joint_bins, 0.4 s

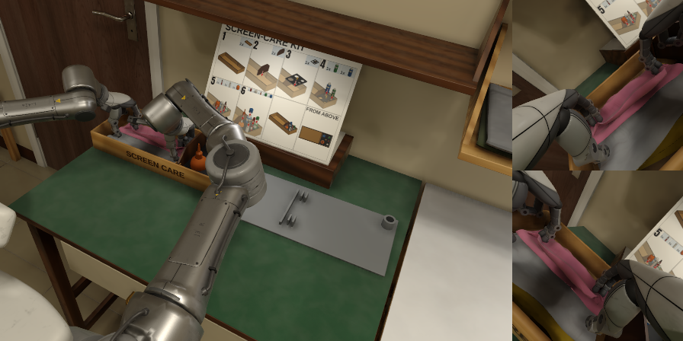R joints 99 21 -86 57 -108 61 -123, 761 96 29, 4 -1 -100, 99 12 4, 43, tips 14 21 134, 26 80 135, 7 82 136, -11 44 71. L joints 67 62 -61 95 62 -60 41, 775 290 30, 4 -1 -100, -98 19 -4, 43, tips 14 -22 134, 25 -80 135, 7 -82 135, -11 -43 71. Torso joints 498. Base. Camera -63 -428 800, 72 24 -65, 39 -92 9

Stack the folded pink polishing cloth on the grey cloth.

132 130 126 135 122 127 136 36 130 138 128 128 116 128 128 115 127 128 128 128 127 130 130 133 120 131 132 31 130 117 128 128 137 128 128 139 128 128 128 128 128 128 128 128
